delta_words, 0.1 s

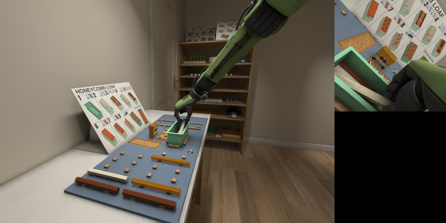R 80 237 736, 9 97 23, -95 1 31, 9, tips 15 35 125, 24 59 126, 6 59 125, -10 43 55. Base. Camera 330, 0 25 97, 100 1 0

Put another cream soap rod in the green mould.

R left 1 near 2 tipaway 0 close 9t502513496i499492497m500494497r500500500 B500500500
